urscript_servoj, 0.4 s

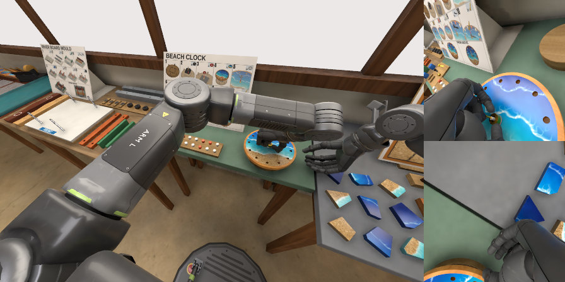R joints 86 47 -74 95 -87 82 -40, 538 -148 831, 6 83 -56, -4 -55 -83, 21, tips 15 29 124, 21 65 126, 4 65 126, -12 65 122, -27 67 109. L joints 104 -2 -99 77 71 -109 136, 535 -17 829, 0 -1 -100, -50 -86 0, 10, tips 17 -29 107, 18 -64 108, 7 -44 74, -10 -40 66, -22 -40 59. Torso joints 176. Base. Camera 159 30 1254, 59 29 -75, 37 -93 -7
servoj([1.5040, 0.8288, -1.2876, 1.6638, -1.5121, 1.4276, -0.6940]) # right
rq_move(198) # right
set_thumb([0.015, 0.029, 0.124]) # right
set_index([0.021, 0.065, 0.126]) # right
set_middle([0.004, 0.065, 0.126]) # right
set_ring([-0.012, 0.065, 0.122]) # right
set_little([-0.027, 0.067, 0.109]) # right
servoj([1.8149, -0.0316, -1.7311, 1.3492, 1.2334, -1.8990, 2.3693]) # left
rq_move(230) # left
set_thumb([0.017, -0.029, 0.107]) # left
set_index([0.018, -0.064, 0.108]) # left
set_middle([0.007, -0.044, 0.074]) # left
set_ring([-0.010, -0.040, 0.066]) # left
set_little([-0.022, -0.040, 0.059]) # left
set_torso([0.176])
set_base([0.000, 0.000, 0.0000])

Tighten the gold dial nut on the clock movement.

servoj([1.5077, 0.8287, -1.2866, 1.6673, -1.5115, 1.4304, -0.6898]) # right
servoj([1.8185, -0.1734, -1.7677, 1.0096, 1.4730, -2.0211, 2.6893]) # left
rq_move(229) # left
set_index([0.017, -0.064, 0.108]) # left
set_torso([0.175])
